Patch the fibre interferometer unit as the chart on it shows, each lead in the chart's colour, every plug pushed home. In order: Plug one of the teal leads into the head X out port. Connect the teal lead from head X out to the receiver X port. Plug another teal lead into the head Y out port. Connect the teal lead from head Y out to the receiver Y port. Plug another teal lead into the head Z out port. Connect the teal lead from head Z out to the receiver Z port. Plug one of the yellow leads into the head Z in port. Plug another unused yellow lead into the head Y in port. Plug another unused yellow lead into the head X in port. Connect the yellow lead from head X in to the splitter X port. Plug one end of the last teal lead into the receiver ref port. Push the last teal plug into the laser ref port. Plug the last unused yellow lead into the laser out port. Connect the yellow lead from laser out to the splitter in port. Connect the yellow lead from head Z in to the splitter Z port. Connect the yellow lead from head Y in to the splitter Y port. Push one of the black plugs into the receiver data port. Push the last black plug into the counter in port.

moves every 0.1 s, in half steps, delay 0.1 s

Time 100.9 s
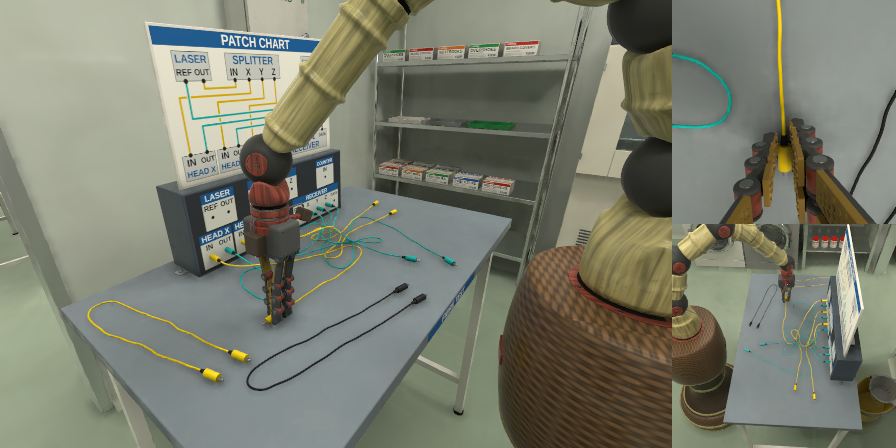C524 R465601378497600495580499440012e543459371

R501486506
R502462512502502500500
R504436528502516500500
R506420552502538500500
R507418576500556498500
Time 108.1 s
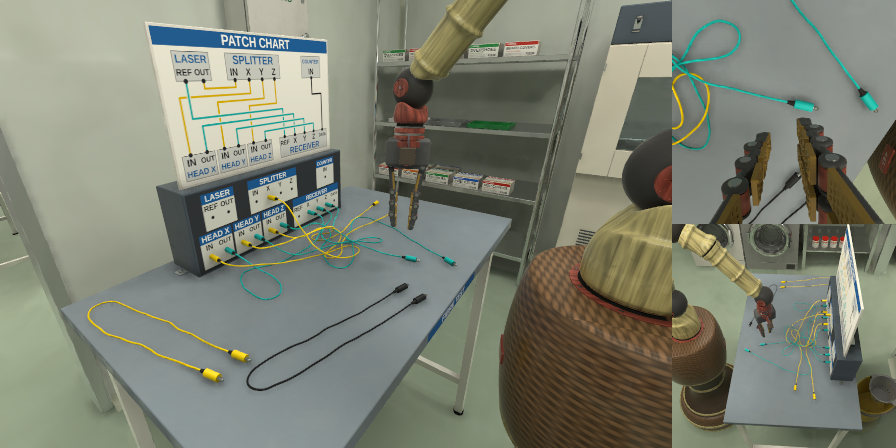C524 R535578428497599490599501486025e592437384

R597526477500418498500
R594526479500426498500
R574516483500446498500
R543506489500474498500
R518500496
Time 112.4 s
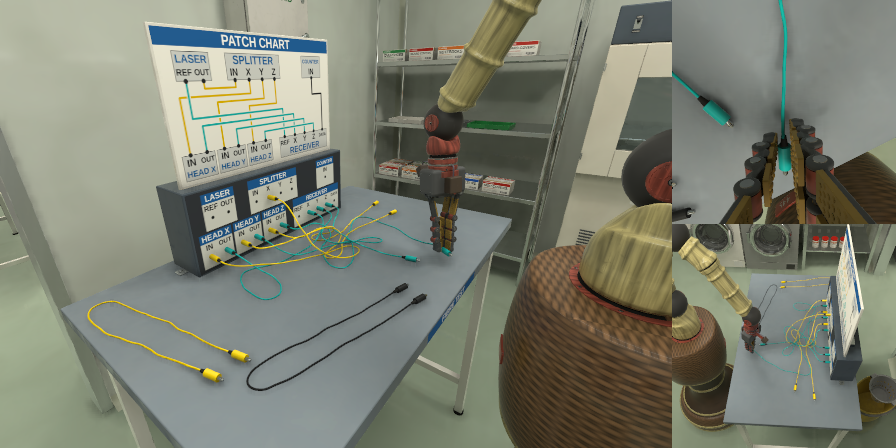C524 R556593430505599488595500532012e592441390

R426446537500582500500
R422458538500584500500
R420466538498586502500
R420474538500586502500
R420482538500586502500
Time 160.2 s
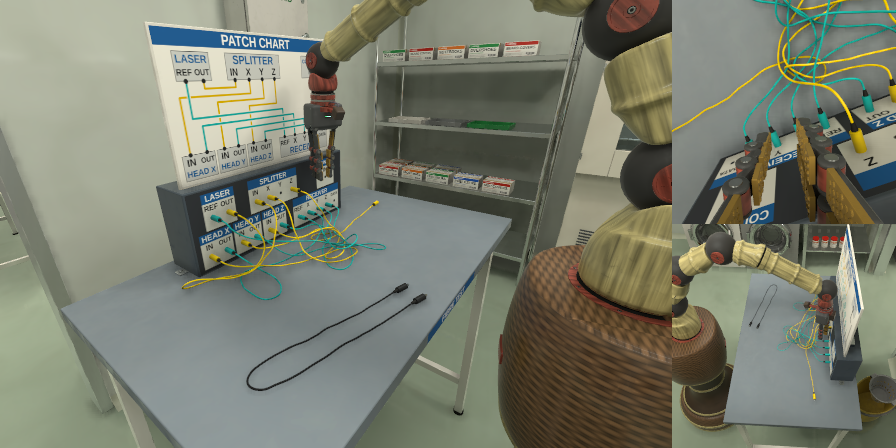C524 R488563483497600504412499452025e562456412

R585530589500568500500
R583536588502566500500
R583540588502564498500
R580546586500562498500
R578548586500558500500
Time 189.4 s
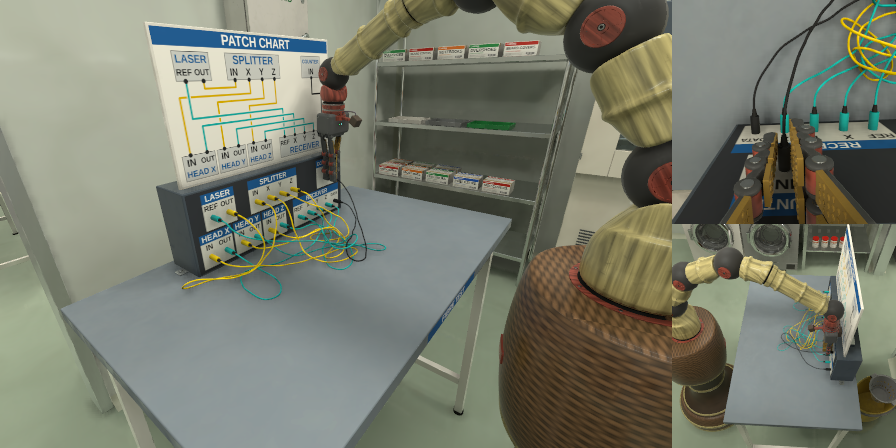C524 R492570499496600505439501421011e560464423

hold
hold
R503494495500500500500
hold
hold
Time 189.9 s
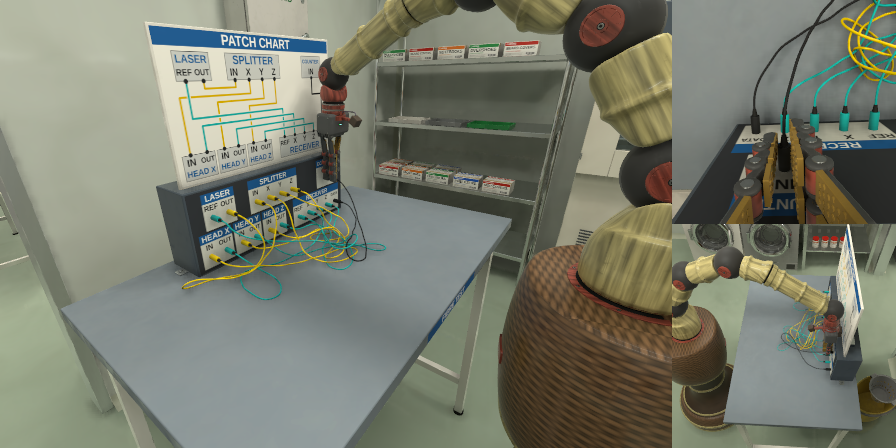C524 R492570499496600505439502421011e561463422

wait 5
R503494495500500500540
R501494496500500500540
R502494498500500502540
R502494498500500502540
R502494498500500500540
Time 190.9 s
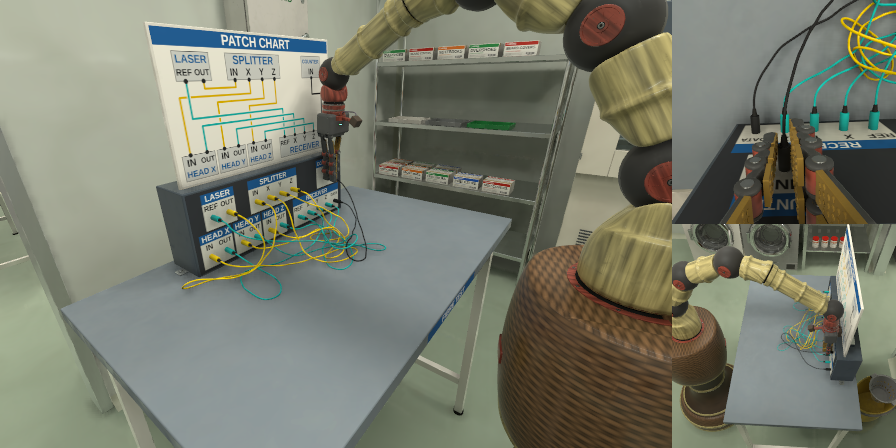C524 R492570499495600505439501421012e561463422

R500496498500500500540
R500498498500500500540
R502498498500500500540
R501496496500500500540
R501496496500500500540
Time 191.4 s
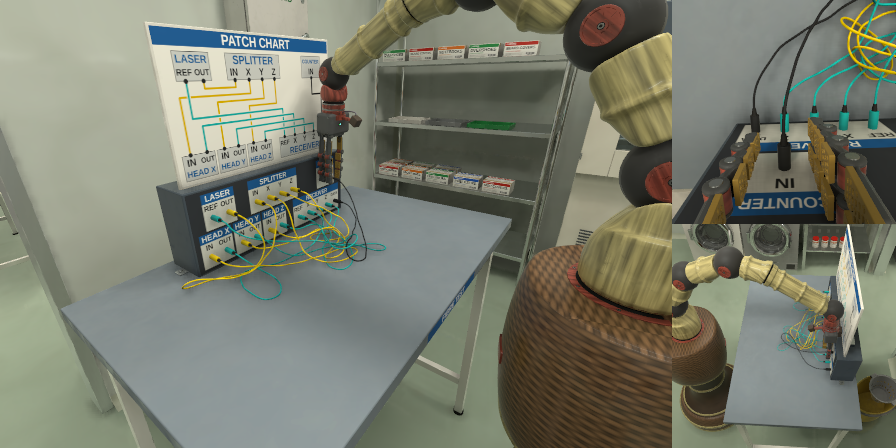C524 R492570499495600505439501421051e561463422

R502496498500500500540
R502496498500500500540
R502496498500500500540
R502496498500500500540
R502496498500500500540
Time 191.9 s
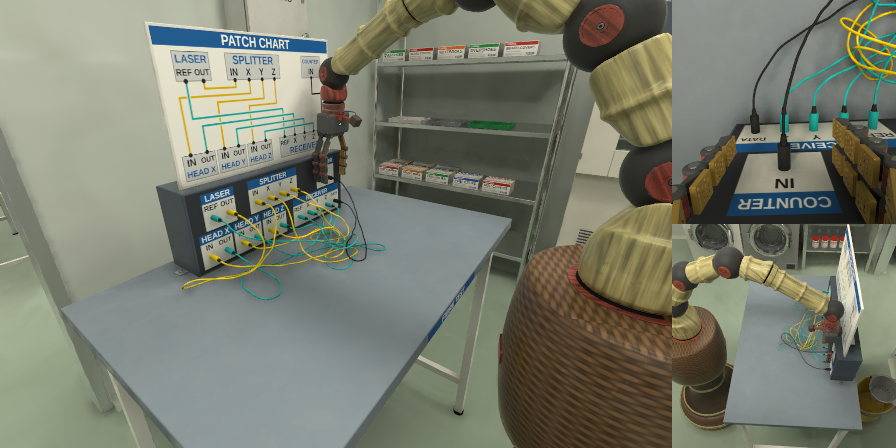C524 R492569499495600505439501421096e561463422

R501496496500500502532
hold
hold
hold
hold
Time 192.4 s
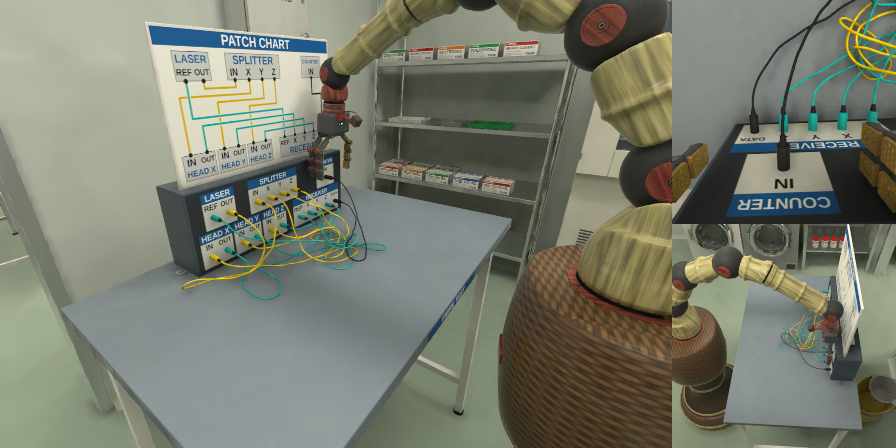C524 R492569499495600505439501421132e561463422

hold
hold
hold
R502494498
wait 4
R503492495
R507476493
R513458485
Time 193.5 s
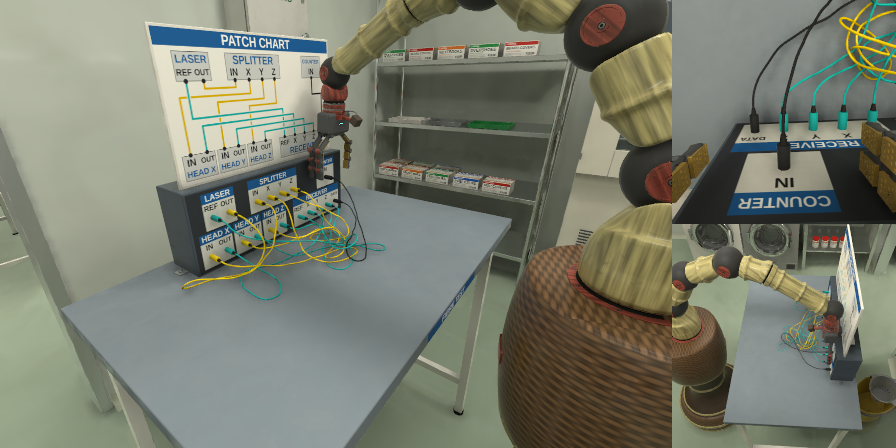C524 R492569499495600505439501421132e561462422

R518448470
R520448449
R520446425500500502500
R516442407501500504500
R514438395503500504500
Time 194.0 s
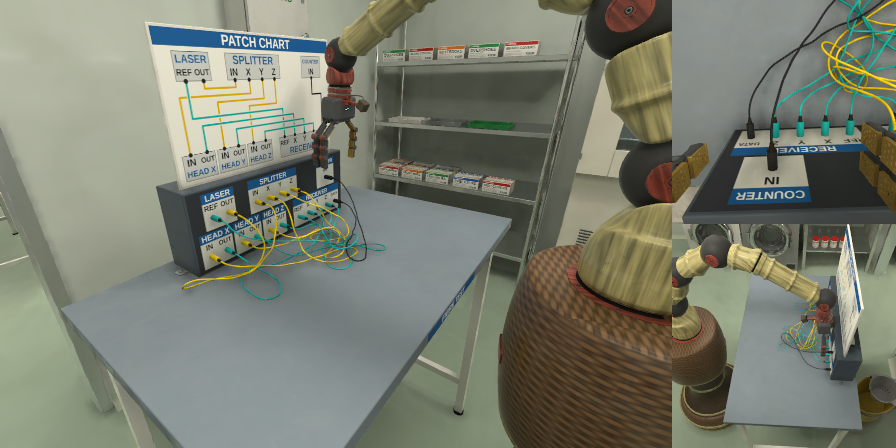C524 R496556486493600506439500421132e570448409

R511438390503500504500
R510440386503500504500
R508442386
R508440386500500502500
R508442386501500504500
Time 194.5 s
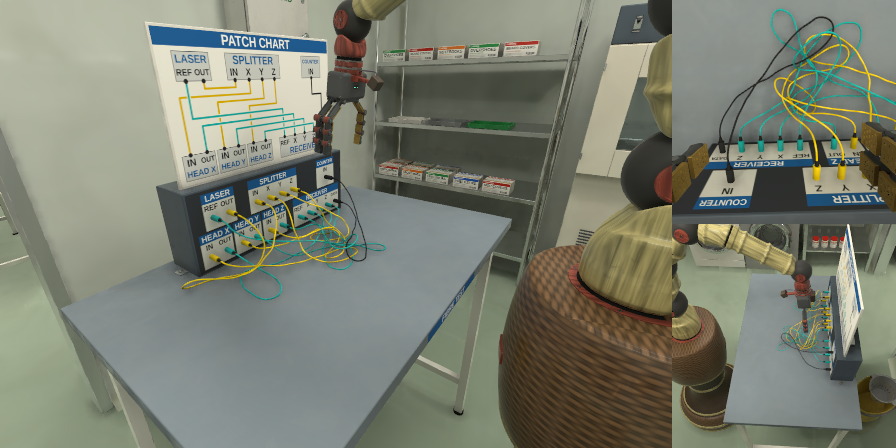C524 R498542460490599509439501421132e581437391

R508440388
R509440390500500502500
R507446403
R506452417498498502500
R506462438
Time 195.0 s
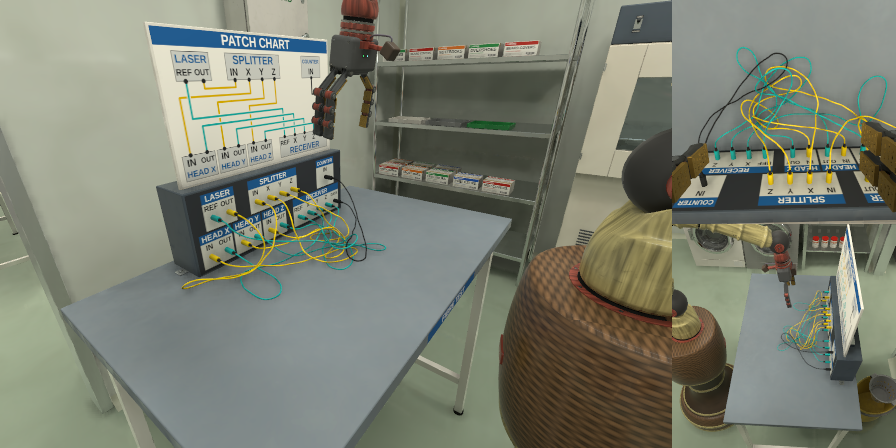C524 R500528432487598512439502421132e596429373

R506470458
R504484481
R503494495
hold
hold
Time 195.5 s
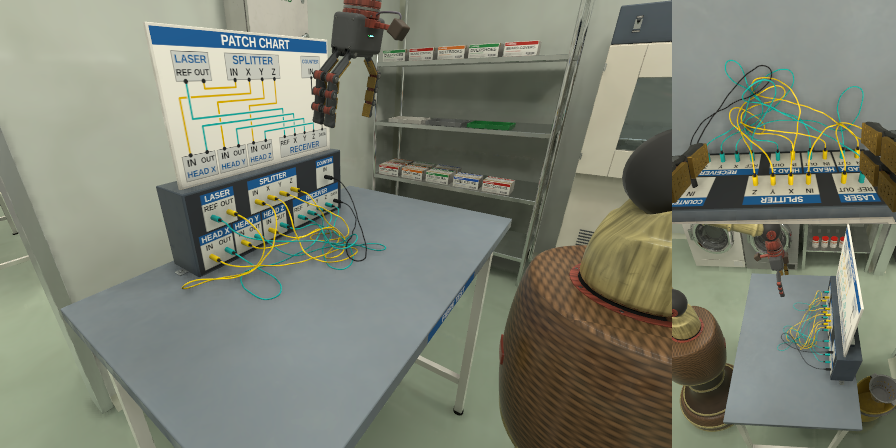C524 R501522422486598511439501421132e601428369

hold
hold
R504496501
hold
hold
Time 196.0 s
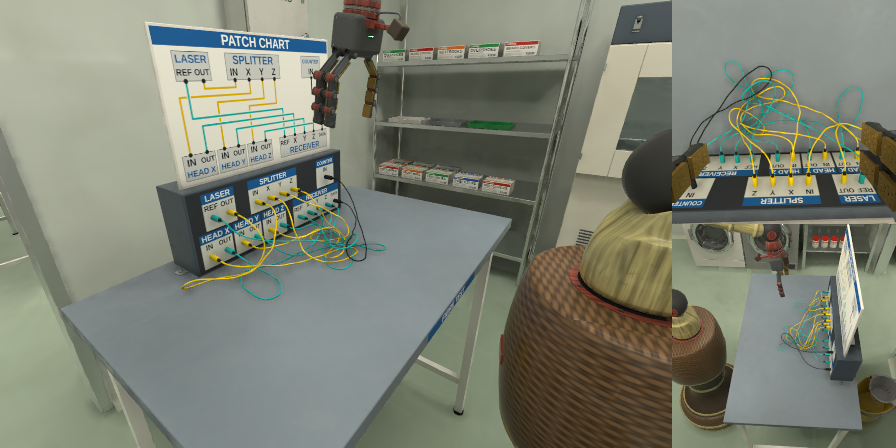C524 R501522422486598511439500421132e601428369

hold
hold
hold
hold
hold
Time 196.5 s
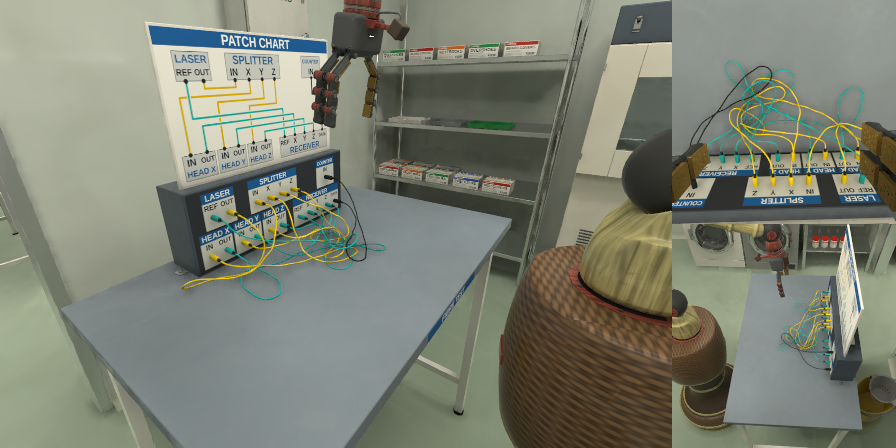C524 R501522422486598511439500421132e601428369

done
